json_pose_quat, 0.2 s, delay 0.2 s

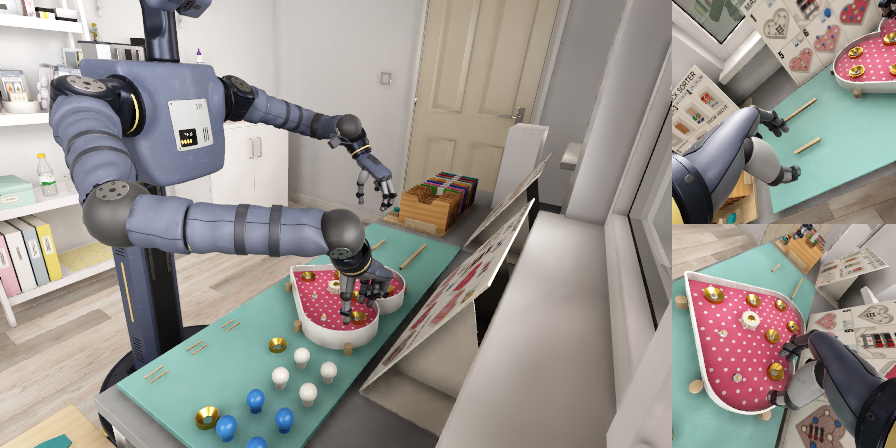R 628 -150 72, 0 0 -100, 17 99 0, 55, tips 15 10 125, 24 81 125, 6 80 126, -10 40 61, -22 40 55. L 522 245 142, 0 0 -100, -99 16 0, 56, tips 15 -11 124, 24 -82 126, 6 -82 125, -10 -40 66, -22 -39 59. Base. Camera 804 -716 489, -35 85 -39, 92 40 6
{"right": {"position": [0.628, -0.150, 0.072], "rotation": [0.000, -0.085, -0.996, -0.001], "gripper": 0.055, "thumb": [0.015, 0.010, 0.125], "index": [0.024, 0.081, 0.125], "middle": [0.006, 0.080, 0.126], "ring": [-0.010, 0.040, 0.061], "little": [-0.022, 0.040, 0.055]}, "left": {"position": [0.522, 0.245, 0.142], "rotation": [0.001, -0.647, 0.763, 0.002], "gripper": 0.056, "thumb": [0.015, -0.011, 0.124], "index": [0.024, -0.082, 0.126], "middle": [0.006, -0.082, 0.125], "ring": [-0.010, -0.040, 0.066], "little": [-0.022, -0.039, 0.059]}, "base": [0.000, 0.000, 0.000]}

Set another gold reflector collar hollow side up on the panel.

{"right": {"position": [0.596, -0.224, 0.084], "rotation": [0.003, -0.101, -0.995, 0.001], "thumb": [0.015, 0.012, 0.125], "index": [0.024, 0.082, 0.125], "middle": [0.006, 0.081, 0.126], "ring": [-0.010, 0.040, 0.064], "little": [-0.021, 0.039, 0.059]}, "left": {"position": [0.521, 0.245, 0.142], "ring": [-0.010, -0.041, 0.066], "little": [-0.021, -0.039, 0.059]}}
